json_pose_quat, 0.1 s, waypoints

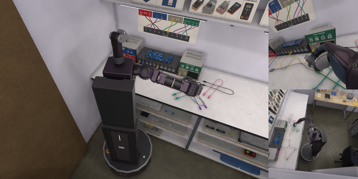R 358 -452 953, 35 76 -54, 91 -42 0, 14, tips 12 27 104, 18 54 105, 4 54 106, -11 48 103, -23 50 92. Base. Camera -790 -270 2125, 64 14 -76, 17 -98 -3
{"arm": {"position": [0.358, -0.452, 0.953], "rotation": [0.259, -0.740, -0.472, -0.403], "gripper": 0.014, "thumb": [0.012, 0.027, 0.104], "index": [0.018, 0.054, 0.105], "middle": [0.004, 0.054, 0.106], "ring": [-0.011, 0.048, 0.103], "little": [-0.023, 0.050, 0.092]}, "base": [0.000, 0.000, 0.000]}

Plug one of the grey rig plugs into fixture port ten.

{"arm": {"position": [0.345, -0.505, 0.960], "rotation": [0.241, -0.760, -0.439, -0.415], "gripper": 0.000, "thumb": [0.014, 0.049, 0.095], "index": [0.017, 0.042, 0.100], "middle": [0.004, 0.045, 0.102]}}
